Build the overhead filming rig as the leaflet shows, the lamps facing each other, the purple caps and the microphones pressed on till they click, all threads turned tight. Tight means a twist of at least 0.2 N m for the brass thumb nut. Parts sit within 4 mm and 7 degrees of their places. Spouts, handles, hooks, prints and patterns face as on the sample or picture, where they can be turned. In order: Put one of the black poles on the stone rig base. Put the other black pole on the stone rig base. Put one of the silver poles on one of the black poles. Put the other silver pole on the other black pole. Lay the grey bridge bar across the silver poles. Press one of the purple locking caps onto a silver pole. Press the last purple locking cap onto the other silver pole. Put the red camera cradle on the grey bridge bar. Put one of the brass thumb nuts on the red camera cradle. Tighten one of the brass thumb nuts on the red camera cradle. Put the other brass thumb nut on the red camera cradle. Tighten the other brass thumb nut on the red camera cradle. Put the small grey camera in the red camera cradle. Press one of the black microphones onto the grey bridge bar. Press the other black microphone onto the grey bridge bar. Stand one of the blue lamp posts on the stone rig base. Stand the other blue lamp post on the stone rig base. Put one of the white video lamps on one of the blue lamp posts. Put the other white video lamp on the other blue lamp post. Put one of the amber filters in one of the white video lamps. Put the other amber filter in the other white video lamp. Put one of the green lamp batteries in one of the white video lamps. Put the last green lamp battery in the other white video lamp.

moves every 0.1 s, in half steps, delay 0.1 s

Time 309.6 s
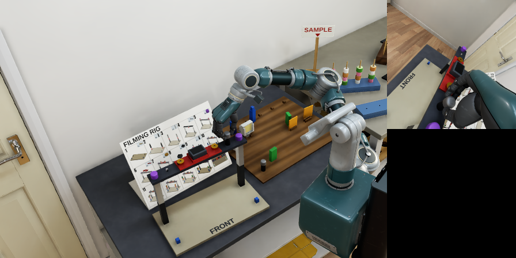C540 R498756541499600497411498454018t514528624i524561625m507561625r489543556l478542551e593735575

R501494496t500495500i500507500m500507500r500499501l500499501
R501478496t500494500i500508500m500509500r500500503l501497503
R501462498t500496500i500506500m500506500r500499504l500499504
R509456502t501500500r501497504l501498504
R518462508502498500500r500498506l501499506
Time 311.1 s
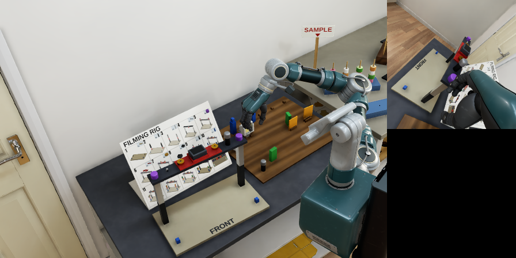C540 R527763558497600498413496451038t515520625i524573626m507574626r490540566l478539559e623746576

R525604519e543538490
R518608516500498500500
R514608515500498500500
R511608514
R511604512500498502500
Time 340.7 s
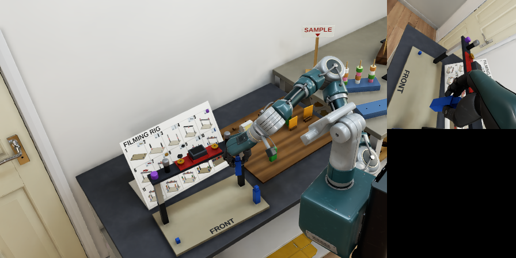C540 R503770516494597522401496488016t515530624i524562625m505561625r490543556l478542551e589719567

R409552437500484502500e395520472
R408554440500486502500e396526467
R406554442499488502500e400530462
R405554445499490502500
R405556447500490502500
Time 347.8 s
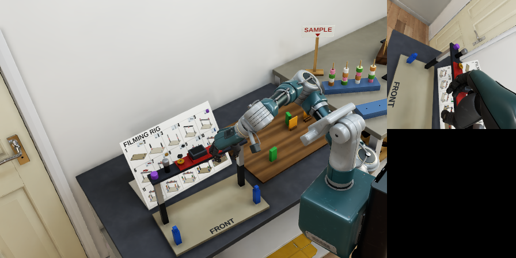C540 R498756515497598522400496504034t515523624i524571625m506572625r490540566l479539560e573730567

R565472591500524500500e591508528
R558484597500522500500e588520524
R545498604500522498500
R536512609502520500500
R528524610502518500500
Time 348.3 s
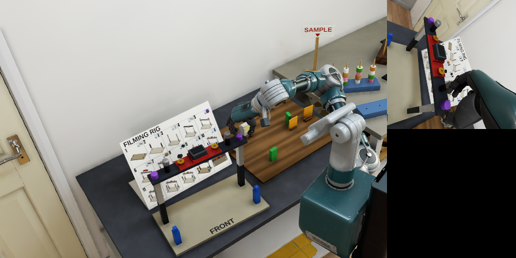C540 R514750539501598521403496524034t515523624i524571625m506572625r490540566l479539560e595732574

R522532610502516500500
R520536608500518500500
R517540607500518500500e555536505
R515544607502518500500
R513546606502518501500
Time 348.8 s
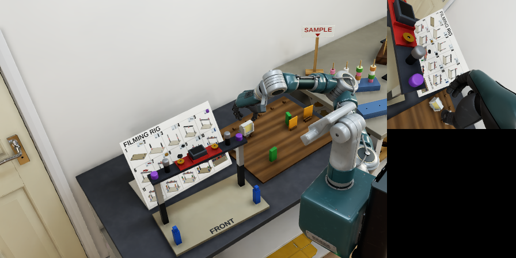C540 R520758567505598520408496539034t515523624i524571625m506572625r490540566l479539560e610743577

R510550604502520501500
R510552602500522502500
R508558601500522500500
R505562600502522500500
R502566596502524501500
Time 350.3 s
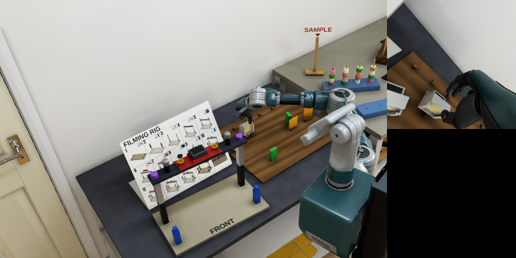C540 R523808625514598516444495583034t515523624i524571625m506572625r490540566l479539560e612763579

hold
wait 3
R499496496
hold
R499496496
hold
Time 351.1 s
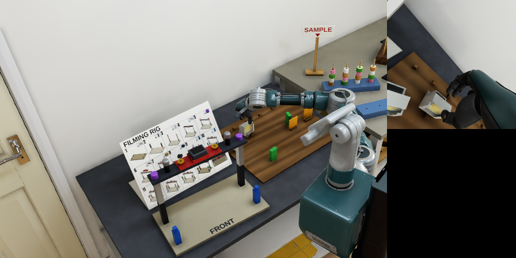C540 R523808625514598516444495583034t515523624i524571625m506572625r490540566l479539560e612763579

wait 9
R501498498
hold
hold
hold
hold
R501498498
hold
hold
hold
R499512496t500501500i500499500m500499500
R499528494t500503500i500497500m500497500
R499536494t500505500i500495500m500495500
R499528496t500505500i500495500m500495500
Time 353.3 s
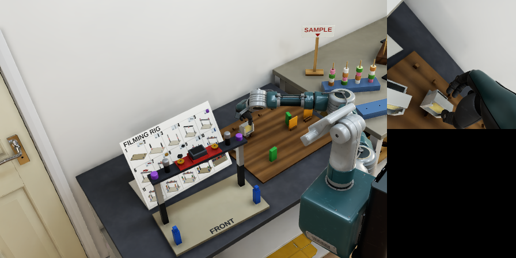C540 R523810625514598516444495583032t515523624i524570625m506571625r490540566l479539560e612764579

R500516498t500505500i500495500m500495500
Rt500504500i500495500m500495500
Rt500504500i500495500m500495500
Rt500504500i500495500m500495500
Rt500501500i500499500m500499500
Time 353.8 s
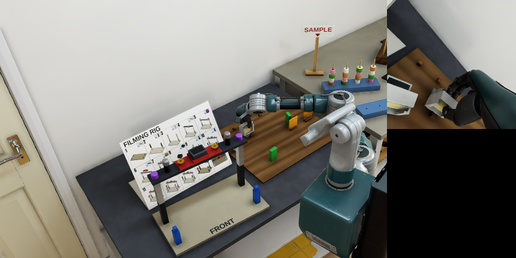C540 R523814625514598516444495583018t515530625i524563626m506563626r490540566l479539560e612766579

Rt501512496i499495498m500495497r500500499l500500499
Rt502523492i498491496m500491495r500500497l500500497
Rt503529488i498487495m500487494
R501498496t503527489r500500497
Ri498486495m499487494r500500497l501501498
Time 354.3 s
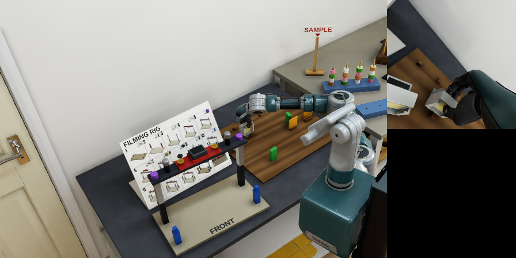C540 R523814625514598516444495583014t515532624i524562625m507562625r490540564l479539557e612766579

Rl501501498
R500488498r500500497l501501498
R500468498r500501497l500500498
R501454494502496500500
R503456485502490500500r500501497l500500498
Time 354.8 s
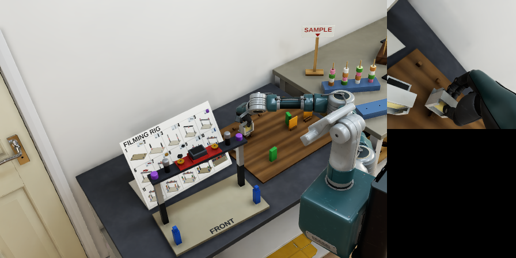C540 R523812625514598516444495583014t515532624i524561625m507562625r490540560l479540554e612765579

R508458463500482500500
R514448437500474500500
R518438411500466500500r500501499l500501499
R521436398500464500500e553476487
R520438394500466498500
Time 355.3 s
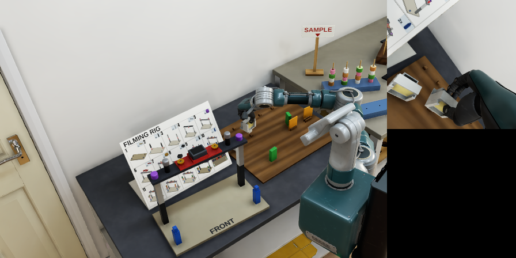C540 R525800614511598519430494571014t515532624i524561625m507562625r490541557l478541552e620762578

R520440393500466498500r499501499l500501499
R520442393498466499500
R519446391498466500500
R519448389498468500500
R516452385498468500500
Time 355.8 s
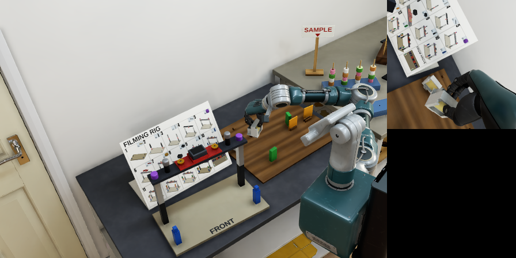C540 R531785587505597522412494548014t515532624i524561625m507562625r489543556l478542551e630757575

R513454384498468499500
R511460382500468498500e500476498
R507464381500468500500
R502470380498468500500
R494478378498468499500
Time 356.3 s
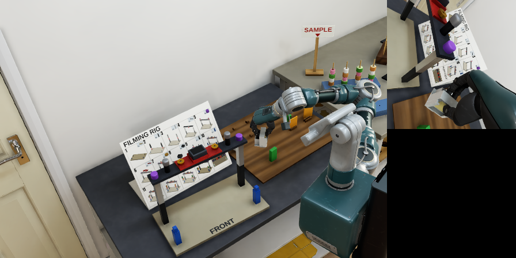C540 R534775559499597523403494522014t515532624i524561625m507562625r489543556l478542551e631752575

R480486379498470499500
R459492387498472499500
R440498395498474500500e396468510
R426504405498478500500
R417508411500480500500
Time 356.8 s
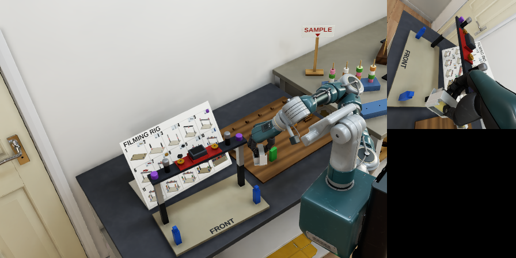C540 R527772531494598521400495497014t515532624i524561625m507562625r489543556l478542551e611745578

R409510421500482500500
R404510426500484500500
R402512433499486502500e388494471
R398514436499486502500e395498465
R397516440500486502500e400506462
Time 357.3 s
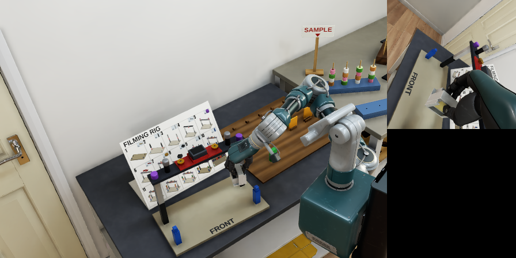C540 R504775511492598519402495481014t515532624i524561625m507562625r489543556l478542551e579741573

R394516443500486502500e403510455
R394516445500488502500e411510453
R393516447500488502500e416510448
R395516447500488502500
R393518447500486502500
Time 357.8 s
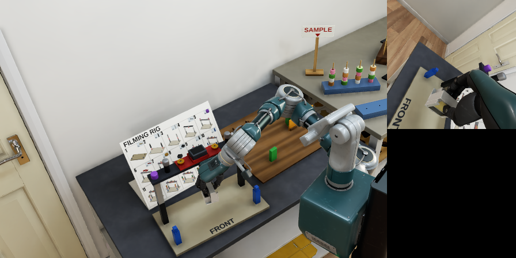C540 R477779497490598518405495470014t515532624i524561625m507562625r489543556l478542551e555742561

R395518447498486500500
R395518447498484500500e432514432
R409518454500484502500e445498435
R431516467501486504500e464494451
R457518482500490502500e479506472
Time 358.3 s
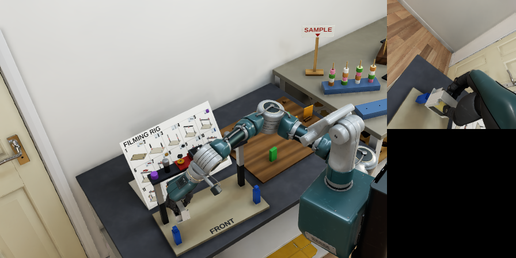C540 R451784483488598517409496458014t515532624i524561625m507562625r489543556l478542551e537745545

R480522494499494502500e489516490
R496522499
hold
hold
R502498500
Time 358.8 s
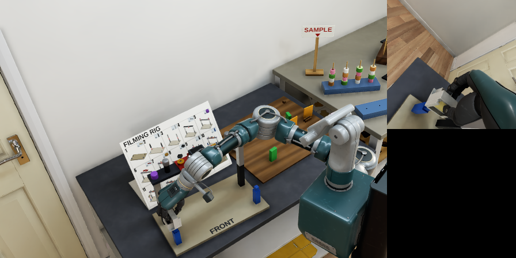C540 R445789481486598516411495454014t515532624i524561625m507562625r489543556l478542551e534747541

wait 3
R502500500
hold
R502500500
hold
hold
R502500500500498500500
R500504502500496500500
R500508502500494500500
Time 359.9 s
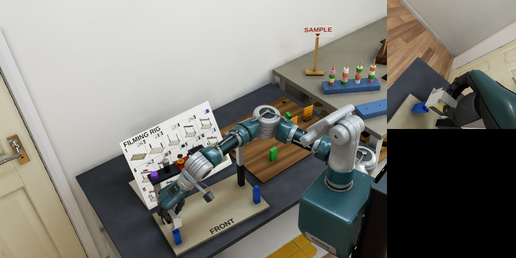C540 R446789481486598516412495453014t515532624i524561625m507562625r489543556l478542551e534747541

R500510500
R500510498
R501510498
R501508498
R502504500
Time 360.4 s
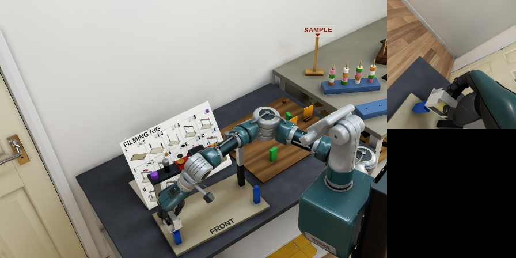C540 R445792482486598515413495451014t515532624i524561625m507562625r489543556l478542551e534749542

hold
hold
hold
R503506497500502500500
R503514497
R503520497502504500500
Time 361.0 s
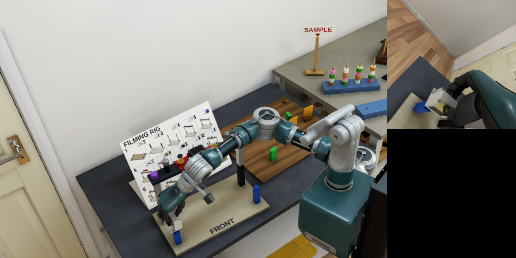C540 R445793482486598515412495452014t515532624i524561625m507562625r489543556l478542551e534749542

R501520498
R501518498
R502516500
R502516500500500500500
hold
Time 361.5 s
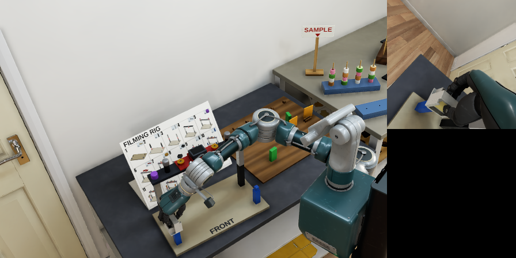C540 R445796482485598516412494453014t515533624i524561625m506562625r489543556l478542551e534751542

hold
R502508500
R502502500t503520493i498489497m499490496
R502500500t501507498i499496499m500496499
Rt500499500i500501500m500501500
R502500500t500499500i500501500
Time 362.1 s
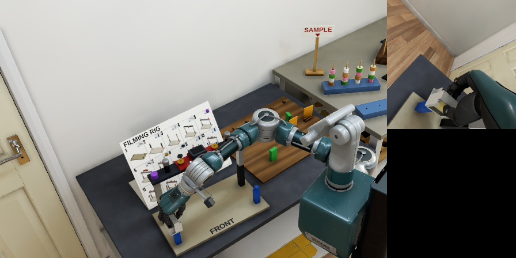C540 R445796482486598516412495453015t515532624i524562625m506562625r489543556l478542551e534751542

R502496500t500499500i500502500m500502500
R501484498t500498500i500502500m500502500
R506470499t500496500i500504500m500504500
R519464504e513474511
R540466513m500502500r500498503l500499501
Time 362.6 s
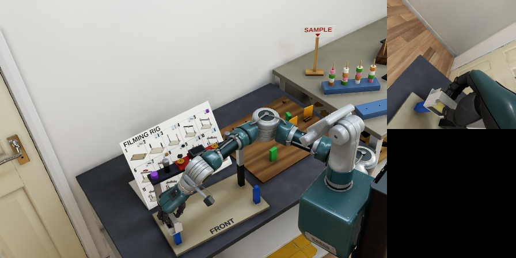C540 R446793482486598516412495453022t515528624i524565625m506565625r489543556l478542551e534750542

R568468525r500498506l501498505
R590472532501500498500r500499505l500498504
R602480539r500500503l501498505
R605492543r500500502l501499504
R606502547l501499504e582496567
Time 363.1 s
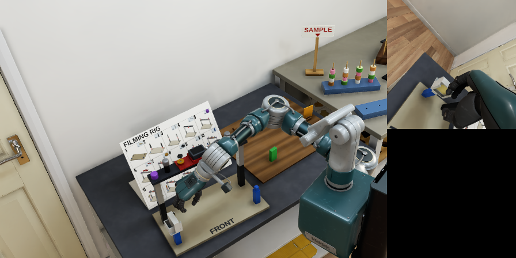C540 R463786488486598517412496453026t515526624i524567625m506567625r490541561l478540555e545744554

R604508549501500496500r500500502l501500502
R602512550r500500502l500500501
R602516550r500500502l500500501
R602518550r500500502
R602518548501500496500e605510543
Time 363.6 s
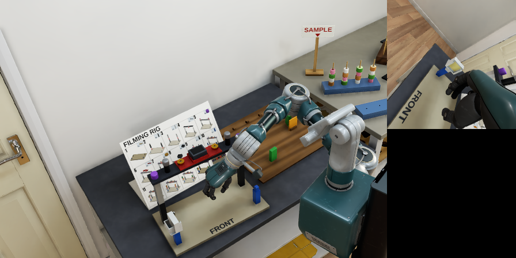C540 R488788501487598517412497453026t515526624i524567625m506567625r490541564l478539559e567745569

R597520545
R588520541
R565522532501500498500
R542520519
R518514506
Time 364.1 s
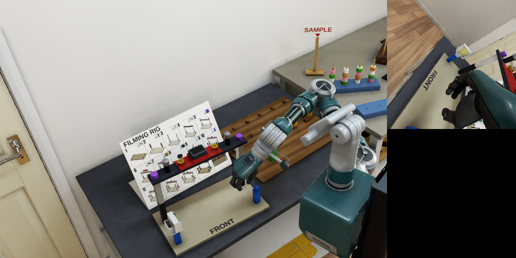C540 R511793513488598518412498453026t515526624i524567625m506567625r490541566l478539560e592749578

hold
hold
hold
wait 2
R499500496
hold
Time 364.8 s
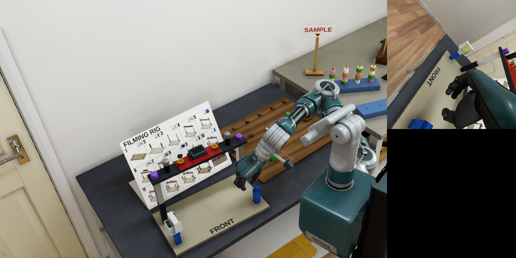C540 R514794514489598518412499453026t515526624i524567625m506567625r490541566l478539560e594751578

hold
hold
R500494498
R499482496e502482500
R499464496e502466500
R499450496e502454500
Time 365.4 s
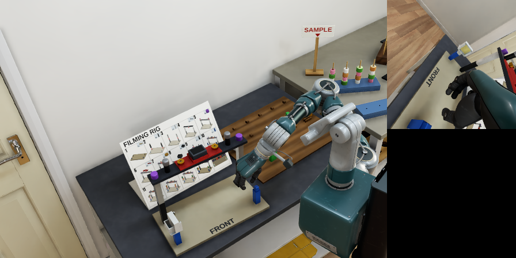C540 R513792514489598518412499453026t515526624i524567625m506567625r490541566l478539560e594749578

R501448498e504454501
R501452498e504454501
R501454498e502454501
R500460498e502458501
R499474496e502470501
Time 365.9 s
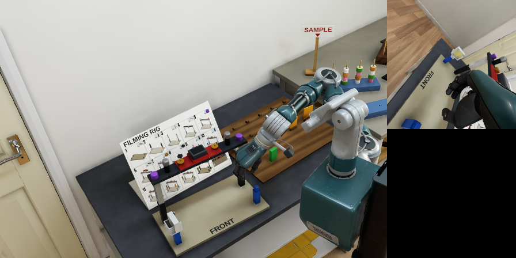C540 R514780514489598518412499453026t515526624i524567625m506567625r490541566l478539560e594737578

hold
hold
hold
hold
hold
B499499503
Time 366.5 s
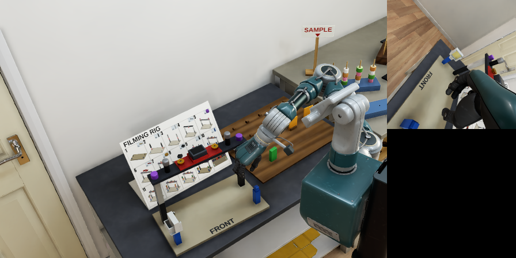C540 R513778514489598518412499453026t515526624i524567625m506567625r490541566l478539560e594733578

B496495511
B492490525
B487483539
B483478551
B479473561
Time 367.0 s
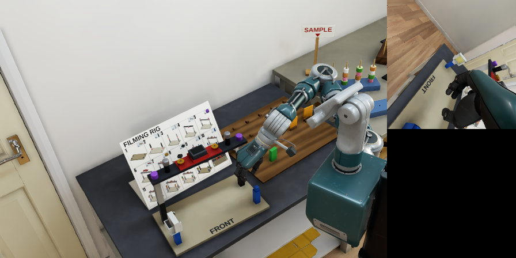C540 R515778509488598517416499446026t515526624i524567625m506567625r490541566l478539560e591733579

B477470570
B476467577
R500500498 B475465581
B475464583
B474464582
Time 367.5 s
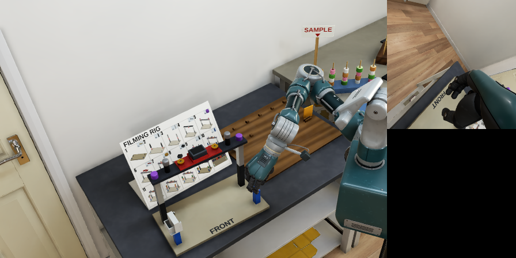C540 R522778494484598514432499427026t515526624i524567625m506567625r490541566l478539560e579733581

B475465579
B477468574
B480471566
B482476557
B485481545
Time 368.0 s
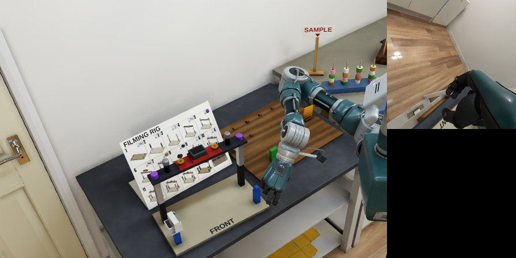C540 R534778481481598509453499412026t515526624i524567625m506567625r490541566l478539560e565733580

B489487533
B494492519
hold
hold
hold
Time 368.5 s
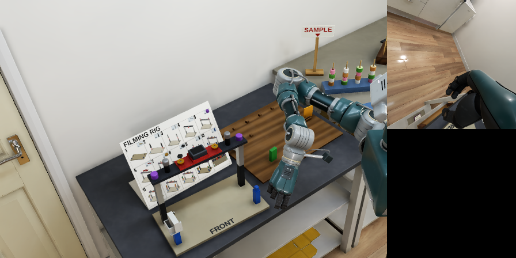C540 R538778477480598507461499408026t515526624i524567625m506567625r490541566l478539560e560733578

hold
hold
hold
hold
R502496516t500498500i500502500m500502500
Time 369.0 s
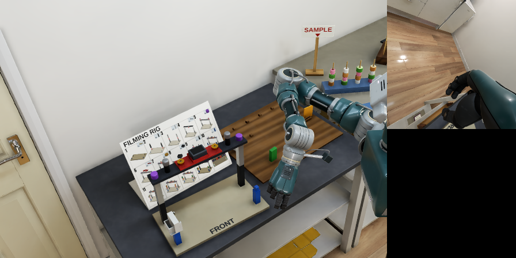C540 R538778478480598507461499408026t515526624i524567625m506567625r490541566l478539560e560733578

R503494540500500498500t500492500i500508500m500508500
R505496575500502498500t500487500i500513500m500513500
R505500598497504497500t500484500i500516500m500516500
R504504612497504497500t500484500i499515500m500516500
R505506616499504494500
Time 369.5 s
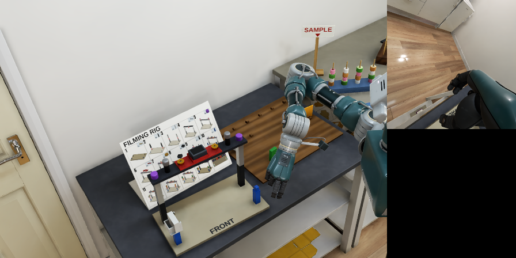C540 R538777494482598506459498409056t515512624i524583626m507583625r490541566l478539560e574736590

R503510616499502496500i500505500m500505500
R499514615499504496500
R497518616499504496500
R494522614499504494500
R490528613499504494500
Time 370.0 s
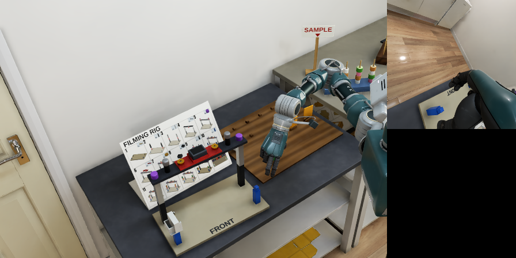C540 R538781524485599505456498410071t515503624i524590626m507590625r490541566l478539560e605743603

R488532612497504495500
R485536610497504495500
R483538611499504496500
R479540610499504496500
R472538607499506496500
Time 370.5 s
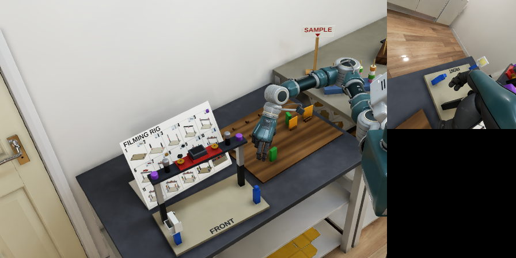C540 R534790553490599503453498412071t515503624i524590626m507590625r490541566l478539560e622745604

R466536607497508495500
R459534604499510494500
R452530602499512496500
R446528599499514496500
R441526598497516497500
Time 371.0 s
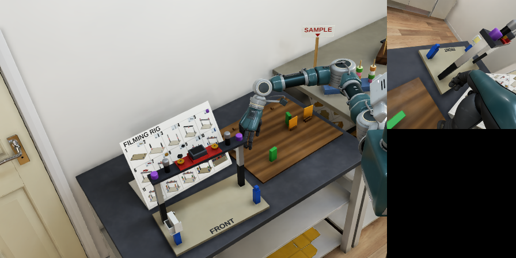C540 R524799580495600501446498416071t515503624i524590626m507590625r490541566l478539560e619746604

R440526594497516497500
R445524581499516496500e435500493
R458524564500512498500e442500491
R474522537500508500500e461500493
R492524516
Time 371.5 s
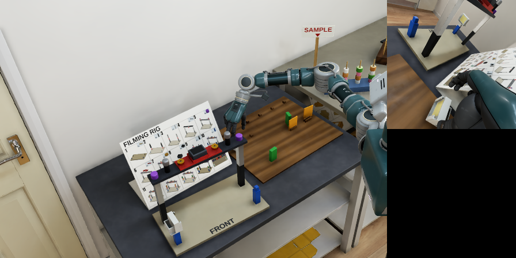C540 R511806600498600498436497423071t515503624i524590626m507590625r490541566l478539560e604747603

R499512502
hold
hold
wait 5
R503514495500502500500t500501500i500499500m500499500
R503530495t500504500i500498500m500497500
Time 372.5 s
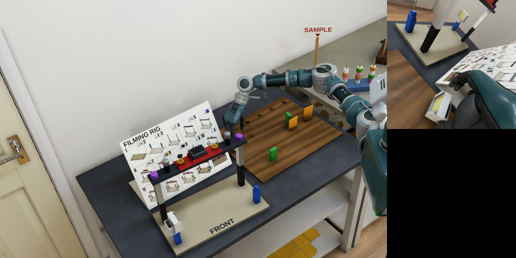C540 R510808602498600498435498424071t515503624i524590626m507590625r490541566l478539560e601748602

R503538497502502500500t500510500i500493500m500492500
R501532498t500513500i500489500m500488500
R501520498t500512500i500489500m500488500
Rt500499500i500497500m500497500
Rt501511499i499498499m500497499r500500499l501501499
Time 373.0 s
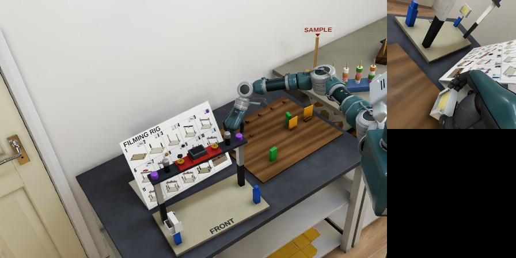C540 R510815601498600499434498425054t515512624i524581626m507581626r490541566l478539560e601750602

Rt502523497i499493499m499492498r500500497l501500497
Rt502531494i499489499m499488497
Rt502528495i499488499m499487497r500500497l501500497
Rt502529493i499484498m500484496r500500497l501501497
Rt502529494
